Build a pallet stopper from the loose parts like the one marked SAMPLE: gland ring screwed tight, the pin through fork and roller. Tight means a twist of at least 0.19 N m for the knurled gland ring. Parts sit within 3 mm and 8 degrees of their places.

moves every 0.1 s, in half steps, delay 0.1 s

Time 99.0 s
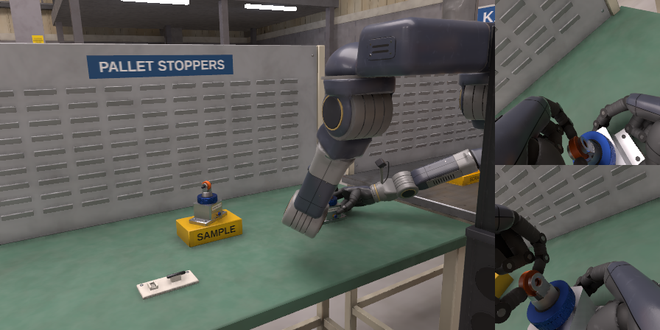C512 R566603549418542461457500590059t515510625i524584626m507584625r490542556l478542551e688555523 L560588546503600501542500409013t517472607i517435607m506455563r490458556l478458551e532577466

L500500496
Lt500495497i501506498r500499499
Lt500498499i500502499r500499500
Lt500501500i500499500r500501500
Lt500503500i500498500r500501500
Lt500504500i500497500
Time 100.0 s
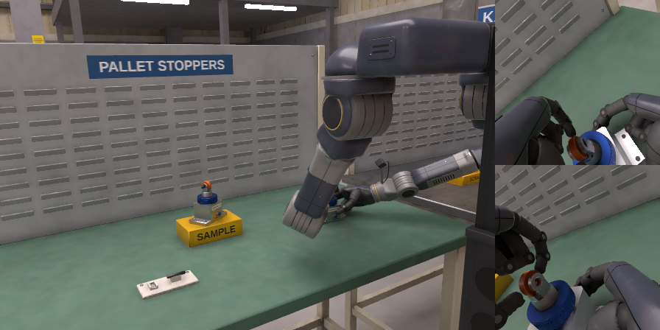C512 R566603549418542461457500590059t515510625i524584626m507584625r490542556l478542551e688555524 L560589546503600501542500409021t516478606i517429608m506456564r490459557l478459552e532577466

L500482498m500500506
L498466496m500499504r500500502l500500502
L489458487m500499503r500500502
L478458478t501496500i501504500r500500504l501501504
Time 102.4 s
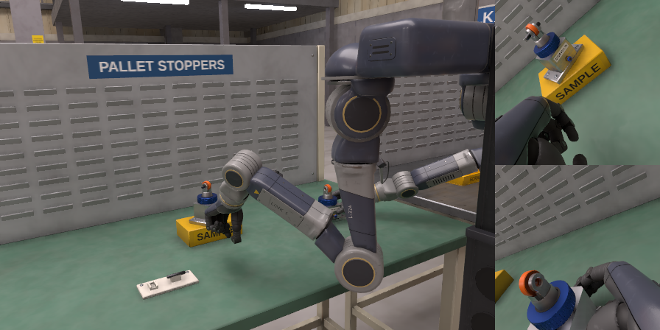C512 R566603549418542461457500590059t515510625i523584626m507584625r490542556l478542551e688555524 L484597472500600500548500412007t517469607i518437608m506457575r490460566l478461560e552590428

L432522431
L440524440
L456530457
L470536475
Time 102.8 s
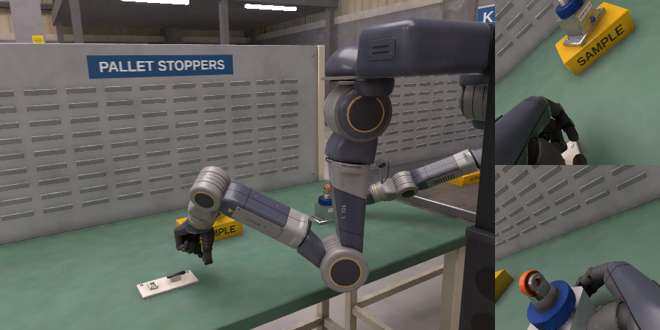C512 R565603549418542461457500590059t515510625i523584626m506584625r490542556l478542551e688555524 L468602457500600500548500412007t517469607i518437608m506457575r490460566l478461560e543590428

L481528486
L485514490
L489504493
L493500493
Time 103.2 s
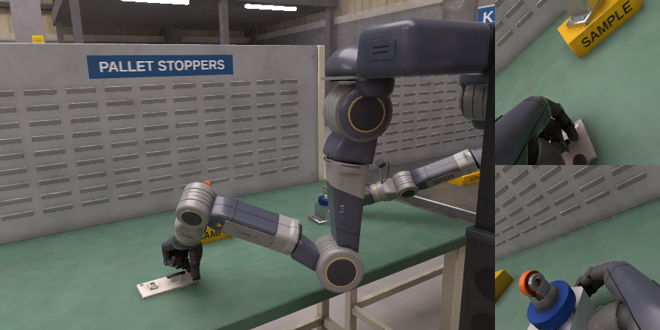C512 R565603549418542461457500590059t515509625i523584626m506584625r490542556l478542551e688555524 L463609453500600499548500412007t517469607i518437608m506457575r490460566l478461560e541589428

L496496496
L500490498e497498492
L500478500
L492470497
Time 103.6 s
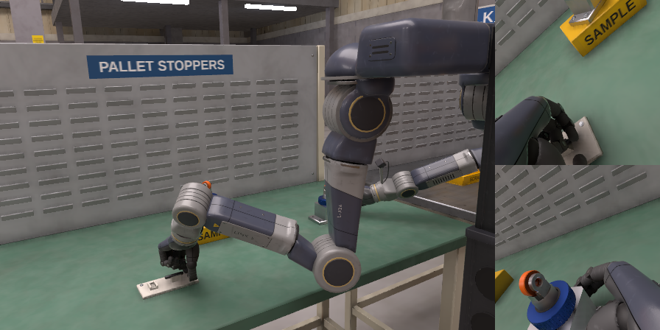C512 R565603549418542461457500590059t515509625i523584626m506584625r490542556l478542551e688555524 L462608453500600499548500412007t517469607i518437608m506457575r490460566l478461560e540589427

L470472495
L449480491
L449486489
L461490492
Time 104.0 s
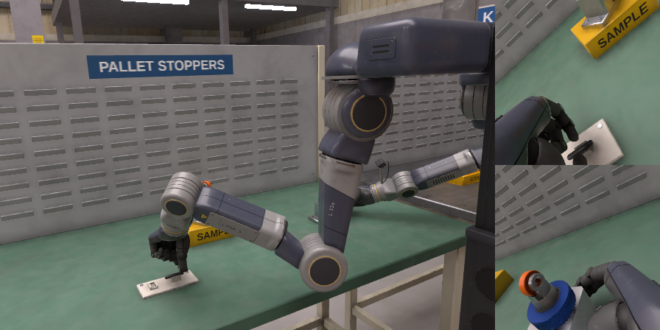C512 R565603549418542461457500590059t515509625i523584626m506584625r490542556l478542551e688555524 L457603452500600499548500412008t517469607i518437608m506457575r490460566l478461560e531587426

L478496496
L494498497
hold
hold
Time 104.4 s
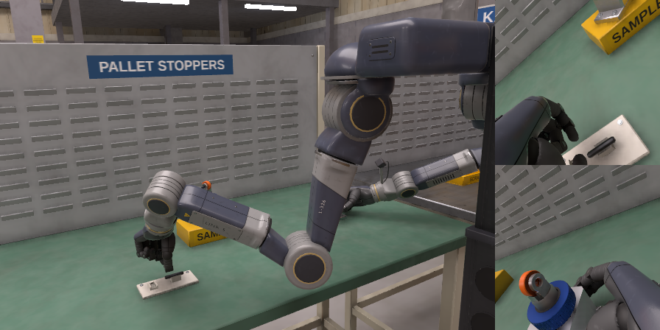C512 R565603549418542461457500590059t515509625i523584626m506584625r490542556l478542551e688555524 L449601451500600499548500412008t517469607i518437608m506457575r490460566l478461560e526586425

hold
hold
hold
L504500500
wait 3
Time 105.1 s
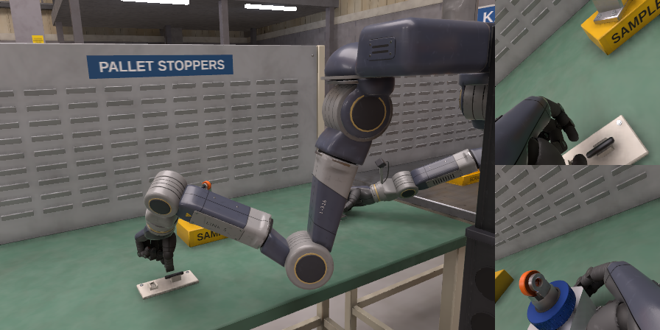C512 R565603549418542461457500590059t515509625i523584626m506584625r490542556l478542551e688555524 L450601451500600499548500412008t517469607i518437608m506457575r490460566l478461560e527586425

L500508498502498500500
L500518498
L500526498
L500528498
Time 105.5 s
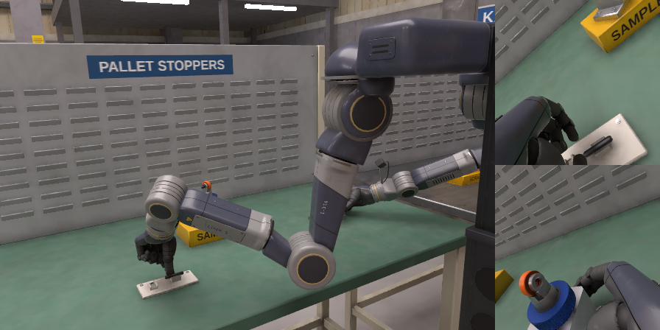C512 R565603549418542461457500590059t515509625i523584626m506584625r490542556l478542551e688555524 L450604451500600500549500413008t517469607i518437608m506457575r490460566l478461560e528586425

Rt500514499i500494500 L500526498
L500520498500500500500
hold
L502502498
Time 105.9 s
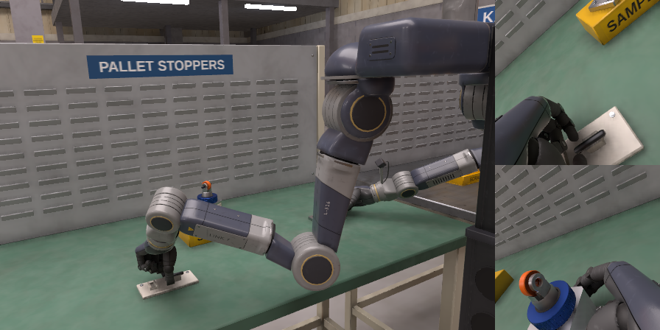C512 R565603549418542461457500590059t515509625i524584626m506584625r490542556l478542551e688555524 L449609451500600500549500413008t517469607i518437608m506457575r490460566l478461560e530587425

Lt500496500i500505500
Lt500495500
Li500506500
Li500506500
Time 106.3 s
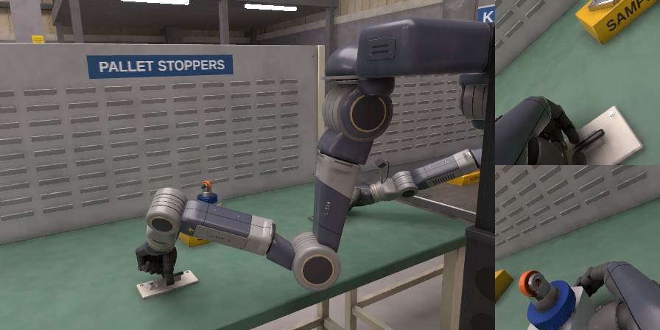C512 R565603549418542461457500590059t515509625i524584626m506584625r490542556l478542551e688555524 L449610451500600500549500413002t517465607i518441608m506457575r490460566l478461560e530587426

Li501506500
Lt500503500i500501499
Lt501500498i501502497m500500499r500500499l501500499
Lt501497497i501504497m500500497r500500497l501500497
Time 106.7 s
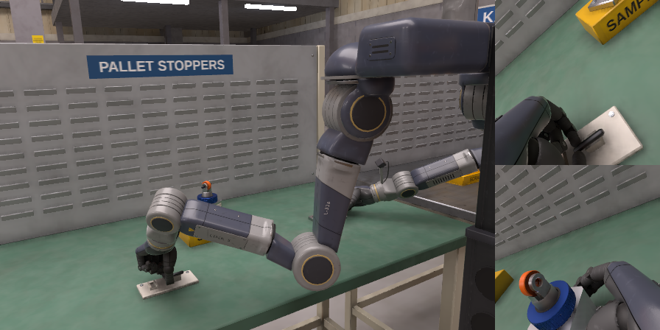C512 R565603549418542461457500590059t515509625i524584626m506584625r490542556l478542551e688555524 L449609451500600500549500413000t517465607i519445609m506457575r490460566l478461560e530587426

hold
Lt500496499i500504499m500500497r500500497l501500497
Lm500500497r500500497l501500497
Li501505498m500500497r500500497
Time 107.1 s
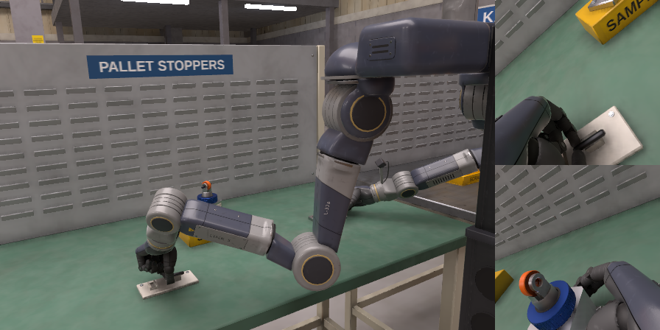C512 R565603549418542461457500590059t515509625i524584626m506584625r490542556l478542551e688555524 L449610451500600500549500413000t518465606i519446607m506457571r490460563l479461556e530587426

Lt500496499m500500497r500500497l500500498
L500496500m500500497r500500497l500500498
L502484500
L506470503t500495498m500500497r500499498l500499498
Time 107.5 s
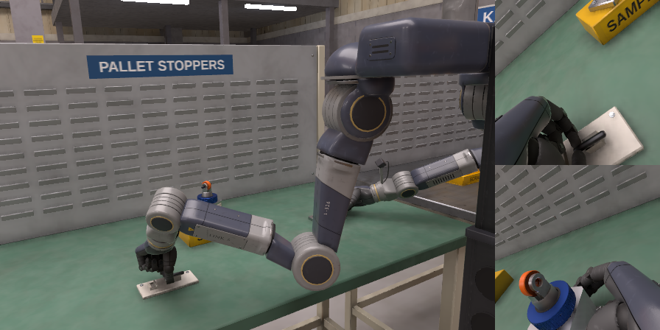C512 R565603549418542461457500590059t515509625i524584626m506584625r490542556l478542551e688555524 L449609451500600500549500413000t518465606i519447608m506456567r490460559l479461554e530587426

L515462512
L530460525
L550466545500500498500t501495498m500499498r500499499l500499499
L566476561
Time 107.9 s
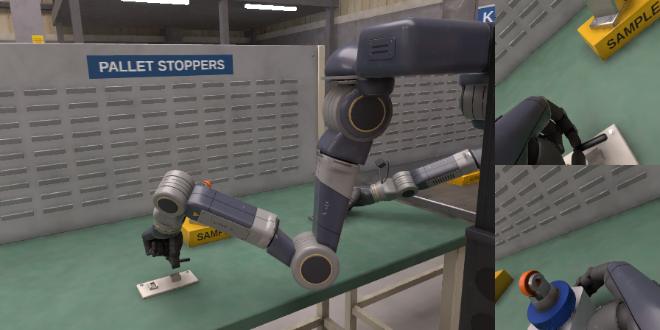C512 R565603549418542461457500590059t515509625i524584626m506584625r490542556l478542551e688555524 L454601455500600500549500413000t517465606i519447608m506456564r490460558l479460552e530587426

L574484568
L576486570r499499499l500499499
L575486572502500498500
L575488572
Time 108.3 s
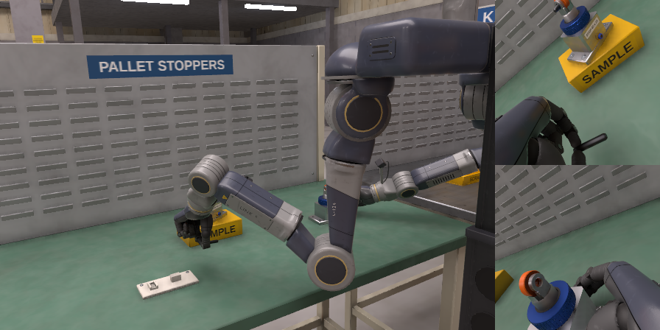C512 R565603549418542461457500590059t515509625i524584626m506584625r490542556l478542551e688555524 L470597471500600500549500413000t517465606i519447608m506455563r490458556l478458551e539589428

L576488570
L576488570
L574486570502502498500
L574486570
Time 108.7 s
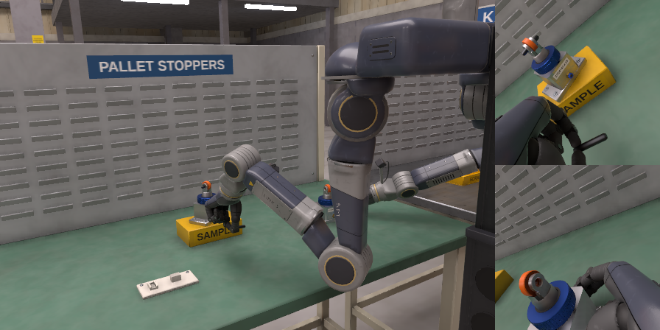C512 R565603549418542461457500590059t515509625i524584626m506584625r490542556l478542551e688555524 L485595485501600500549500413000t517465606i519447608m506455563r490458556l478458551e547590428

L576488570502500498500
L576488570
L576486570500500498500
L576486570
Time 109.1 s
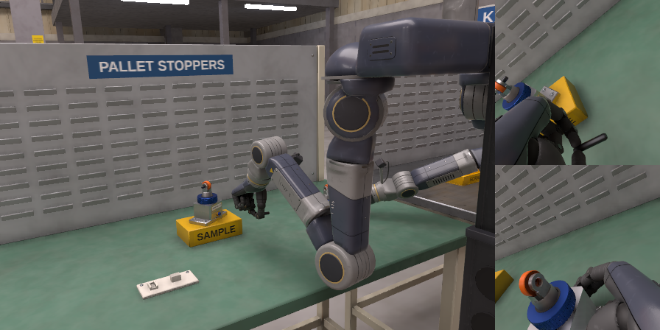C512 R566603549418542461457500590059t515510625i524584626m506584625r490542556l478542551e688555524 L502592502502600501549500413000t517465606i519447608m506455563r490458556l478458551e546590428

L574488570502500498500e455494528
L574488570
L574488570
L576486570
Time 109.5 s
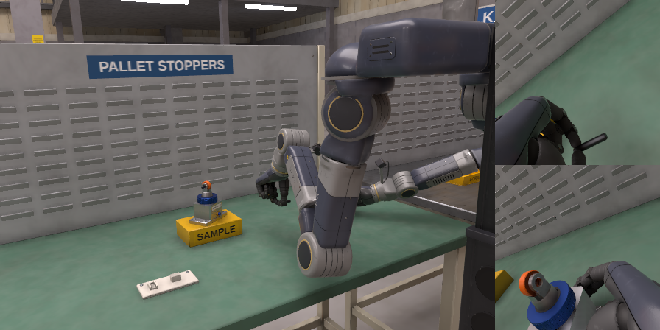C512 R565603549418542461457500590059t515509625i524584626m506584625r490542556l478542551e688555524 L518590518503600502549500413000t517465606i519447608m506455563r490458556l478458551e537588435

L576488570502500498500
L572490565
L563496550
L553502535
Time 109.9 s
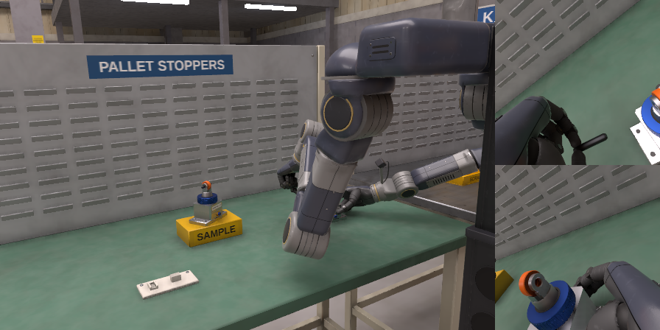C512 R566603549418542461457500590059t515509625i524584626m506584625r490542556l478542551e688555524 L537587535503600502549500413000t517465606i519447608m506455563r490458556l478458551e530584450

L540506522
L529506515
L516504506
hold
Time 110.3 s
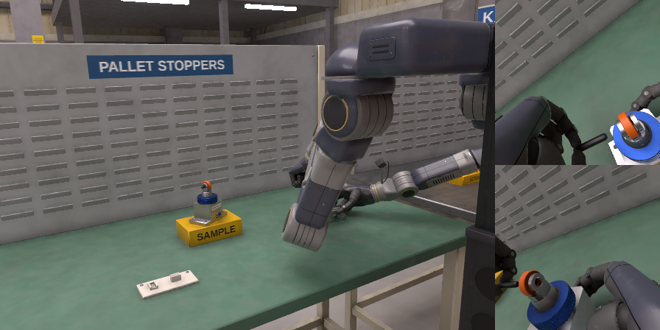C512 R566603549418542461457500590059t515509625i524584626m506584625r490542556l478542551e688555524 L545589540503600502549500413000t517465606i519447608m506455563r490458556l478458551e530582456

L500500498500500498500
hold
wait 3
L498498496
hold
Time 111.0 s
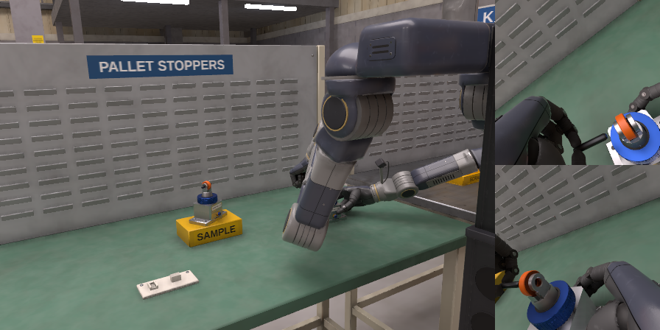C512 R566603549418542461457500590059t515509625i524584626m506584625r490542556l478542551e688555524 L545589541504600502549500413000t517465606i519447608m506455563r490458556l478458551e530582456

hold
hold
L506500499500496498500t502495498r500499500
L512500499500494496500
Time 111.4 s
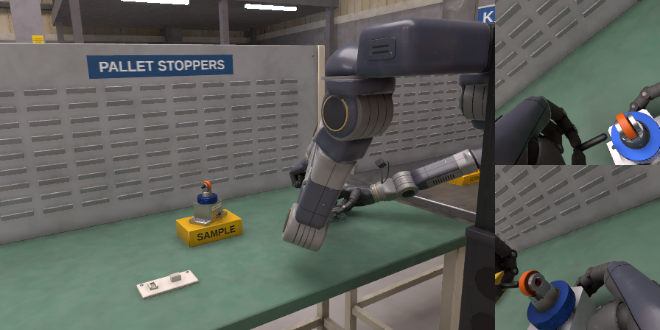C512 R566603549418542461457500590059t515509625i524584626m506584625r490542556l478542551e688555524 L545589540504600502549500413000t517465606i519447608m506455563r490458556l478458551e530582456

L514500501502496498500
L516500504
L516500504
L514498505
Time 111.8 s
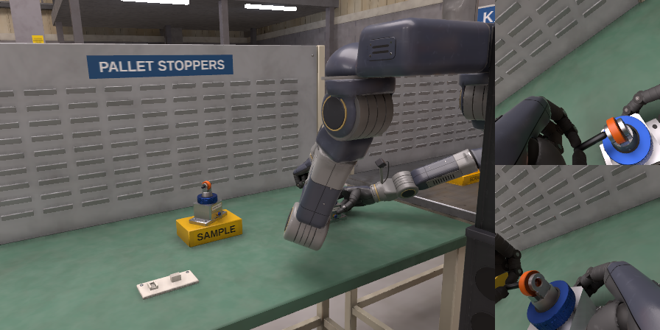C512 R566603549418542461457500590059t515509625i524584626m506584625r490542556l478542551e688555524 L549589541506600503552500414000t518465606i519447608m506455563r490457556l478458550e531582457

L516498506
L520498506
L522498506e496490518
L519498508
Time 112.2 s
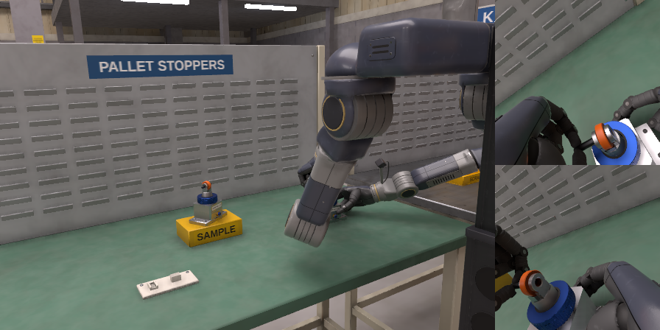C512 R566603549418542461457500590059t515509625i524584626m506584625r490542556l478542551e688555524 L553589543506600503552500414000t518465606i519447608m506455563r490457556l478458550e532581460

L516500506
L514500503
L508498501
hold
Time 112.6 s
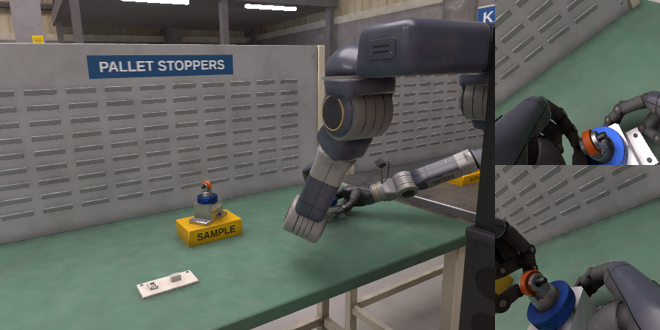C512 R566603549418542461457500590059t515509625i524584626m506584625r490542556l478542551e688555524 L556589545505600503552500414000t518465606i519447608m506455563r490457556l478458550e532579463

hold
Rt501511499i500495500m500494499 Lt501496498i500503498
Rt500504500i500498500m500498500 Lt500499500i500501500
Rt500499500i500501500m500501500 Lt500501500i500499500
Rt500498500i500502500m500502500 Lt500502500i500498500
Rt500497500i500503500m500503500 Lt500503500i500497500
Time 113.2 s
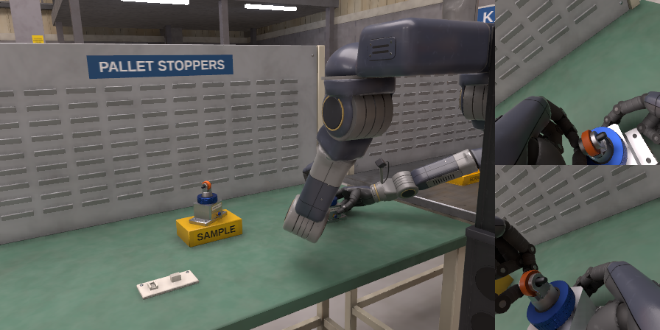C512 R566603549418542461457500590061t515508625i524585626m507585625r490542556l478542551e688555524 L556589545506600503552500414000t518466607i519446608m506455563r490457556l478458550e532579463

Rt500496500i500504500m500504500 Lt500504500i500496500
Rt500497500m500504500r500500501l500500501 Lt500505500i499493500m500501505r500501502l500502504
Ri500502500r500500503l501498503 Lt500502500m500500506r500502506l500501503
R502498498i500501500r500499503l500499503 L496498496t500499500m500500506r500502506l501502505
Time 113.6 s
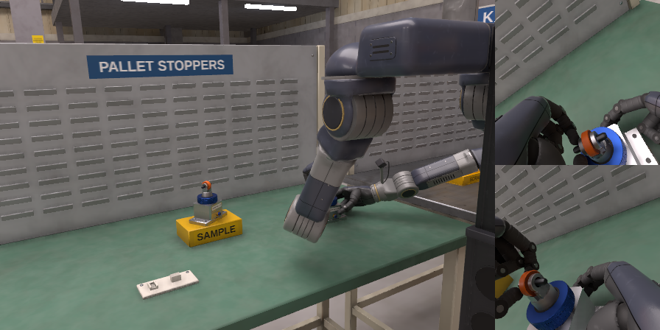C512 R566603549418542461457500590070t515504625i524589626m507589625r490542556l478542551e688555524 L556589545506600503552500414007t518470606i519441608m506456564r490458557l478459551e532579463

R514490503t500499500r500498507l501498505 L485494490m500500506r500500502l501501503
R527478511l500500503 L471486485t500498500m500501505r500500502
R550460523r500500504l500500503 L456470478r500500502l500500502
R569446531r500500502l500500502 L445454470t499504500i499496500
